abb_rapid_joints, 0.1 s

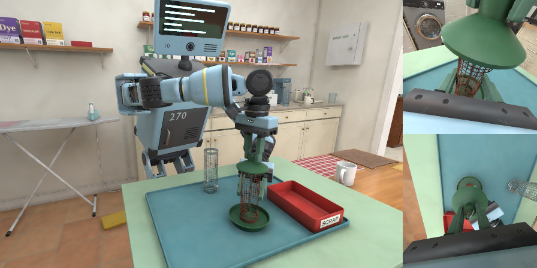R joints 118 12 -87 53 -89 97 128, 634 -116 220, -1 -1 -100, -100 -5 1, 27. L joints 73 6 -55 70 -118 35 -22, 634 -119 100, 45 -79 -41, -87 -49 0, 55. Torso joints 433. Base. Camera 1006 -586 439, -77 58 -25, 60 80 0
T_ROB_R: MoveAbsJ [118.3,12.2,-87.0,53.1,-88.8,96.6,128.1], vmax, fine, tool0;
T_ROB_R: g_MoveTo 26.8;
T_ROB_L: MoveAbsJ [73.0,5.6,-54.8,70.4,-118.2,35.1,-22.3], vmax, fine, tool0;
T_ROB_L: g_MoveTo 54.9;
Set_torso [433.1];
Set_base [0.0,0.0,0.0];

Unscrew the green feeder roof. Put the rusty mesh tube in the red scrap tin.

T_ROB_R: MoveAbsJ [118.2,12.2,-86.6,53.0,-88.9,96.7,99.6], vmax, fine, tool0;
T_ROB_R: g_MoveTo 0.0;
T_ROB_L: MoveAbsJ [72.9,5.5,-54.9,70.0,-118.0,34.9,-22.7], vmax, fine, tool0;
T_ROB_L: g_MoveTo 45.0;
Set_base [-0.2,-0.1,0.0];
